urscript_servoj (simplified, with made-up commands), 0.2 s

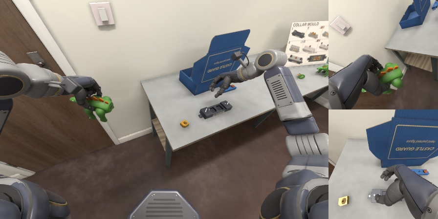R joints 50 72 -54 76 76 -87 26, 574 -254 936, -20 44 -88, 98 3 -20, 51, tips 15 14 124, 23 80 125, 6 80 125, -10 40 66, -21 39 60. L joints 69 80 -46 122 78 -98 33, 413 252 1021, 9 -1 -100, -98 18 -9, 23, tips 14 -21 124, 15 -72 125, 6 -46 62, -10 -43 56, -22 -42 51. Torso joints 468. Base. Head 0 49. Camera 112 2 1326, 66 0 -75, 0 -100 0
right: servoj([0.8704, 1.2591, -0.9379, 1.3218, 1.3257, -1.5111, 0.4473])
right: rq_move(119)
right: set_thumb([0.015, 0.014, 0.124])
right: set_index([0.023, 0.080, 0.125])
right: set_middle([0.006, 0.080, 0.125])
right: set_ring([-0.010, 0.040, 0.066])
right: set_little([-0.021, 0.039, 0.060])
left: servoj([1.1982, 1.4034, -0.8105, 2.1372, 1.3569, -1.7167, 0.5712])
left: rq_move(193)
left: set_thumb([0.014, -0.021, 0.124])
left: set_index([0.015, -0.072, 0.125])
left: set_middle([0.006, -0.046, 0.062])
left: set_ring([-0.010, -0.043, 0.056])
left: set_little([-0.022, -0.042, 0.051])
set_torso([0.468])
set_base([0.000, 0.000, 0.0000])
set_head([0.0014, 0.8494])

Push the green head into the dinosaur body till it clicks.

right: servoj([0.8715, 1.2584, -0.9373, 1.3218, 1.3265, -1.5113, 0.4462])
right: set_index([0.023, 0.079, 0.125])
left: servoj([1.1964, 1.4079, -0.8077, 2.1366, 1.3593, -1.7189, 0.5738])
left: rq_move(233)
left: set_thumb([0.019, -0.061, 0.108])
left: set_index([0.023, -0.028, 0.104])
left: set_ring([-0.011, -0.042, 0.056])
set_base([0.006, -0.027, 0.0070])
set_head([0.0033, 0.8503])
